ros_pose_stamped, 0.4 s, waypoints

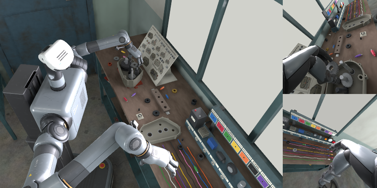R 516 -299 450, 0 0 -100, 100 0 0, 96, tips 17 -13 122, 29 106 123, 6 107 125, -18 107 121. L 345 570 179, 2 0 -100, -94 35 -1, 40, tips 16 -14 123, 26 -71 125, 6 -70 124, -14 -42 57. Base. Camera 451 -707 1303, -2 66 -75, 99 9 5
right_pose: {position: {x: 0.5161, y: -0.2994, z: 0.4505}, orientation: {x: -0.707, y: -0.707, z: 0.000, w: 0.000}}
right_gripper: {position: 0.0960}
right_thumb: {thumb_x: 0.0168, thumb_y: -0.0127, thumb_z: 0.1219}
right_index: {index_x: 0.0291, index_y: 0.1060, index_z: 0.1235}
right_middle: {middle_x: 0.0056, middle_y: 0.1070, middle_z: 0.1246}
right_ring: {ring_x: -0.0180, ring_y: 0.1068, ring_z: 0.1211}
left_pose: {position: {x: 0.3447, y: 0.5705, z: 0.1791}, orientation: {x: -0.571, y: 0.821, z: -0.002, w: 0.008}}
left_gripper: {position: 0.0404}
left_thumb: {thumb_x: 0.0156, thumb_y: -0.0137, thumb_z: 0.1232}
left_index: {index_x: 0.0257, index_y: -0.0710, index_z: 0.1245}
left_middle: {middle_x: 0.0056, middle_y: -0.0702, middle_z: 0.1244}
left_ring: {ring_x: -0.0135, ring_y: -0.0424, ring_z: 0.0565}
base: {forward: 0.0000, left: 0.0000, turn_left: 0.000}

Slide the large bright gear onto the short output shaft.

right_pose: {position: {x: 0.5166, y: -0.3000, z: 0.4499}, orientation: {x: -0.707, y: -0.707, z: 0.000, w: 0.000}}
left_pose: {position: {x: 0.3318, y: 0.5791, z: 0.1638}, orientation: {x: -0.571, y: 0.821, z: -0.001, w: 0.005}}
left_gripper: {position: 0.0260}
left_thumb: {thumb_x: 0.0186, thumb_y: -0.0287, thumb_z: 0.1222}
left_index: {index_x: 0.0247, index_y: -0.0632, index_z: 0.1227}
left_middle: {middle_x: 0.0056, middle_y: -0.0647, middle_z: 0.1231}
left_ring: {ring_x: -0.0134, ring_y: -0.0425, ring_z: 0.0564}
base: {forward: 0.0002, left: 0.0000, turn_left: 0.000}
